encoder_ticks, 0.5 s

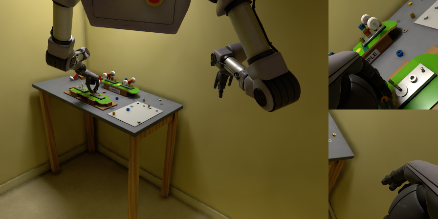R joints -36 30 139 9 -65 24, 306 -329 1006, 0 0 -100, 100 0 0, 96, tips 15 -12 123, 26 105 124, 5 106 125, -16 106 122, -40 102 103. L joints 16 19 68 48 -62 -55, 523 364 845, 0 1 -100, -77 63 1, 5, tips 16 -36 123, 21 -57 125, 5 -57 125, -11 -40 62, -27 -38 56. Torso joints 764. Base. Camera -693 -130 1348, 90 4 -43, 9 -99 8
1642,2386,3631,2155,1313,2327,96,15,-12,123,26,105,124,5,106,125,-16,106,122,-40,102,103,2232,2270,2827,2590,1345,1422,5,16,-36,123,21,-57,125,5,-57,125,-11,-40,62,-27,-38,56,764,0,0,2048

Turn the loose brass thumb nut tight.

1642,2385,3631,2155,1313,2326,96,15,-12,123,26,105,124,5,106,125,-16,106,122,-40,102,103,2415,2273,2552,2670,1156,987,0,16,-49,119,20,-50,122,5,-51,122,-11,-40,58,-27,-38,53,764,0,0,2048
